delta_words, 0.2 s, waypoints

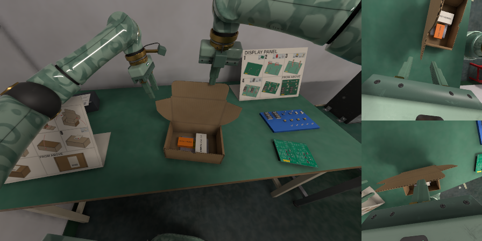R 110 238 413, 0 99 15, 99 2 -13, 0. L -108 304 443, 25 97 -3, -13 1 -99, 45. Base. Camera 1350, 0 73 68, 100 0 0

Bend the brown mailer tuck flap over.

R left 2 down 12 near 22 tipaway 0 L right 0 B500500500
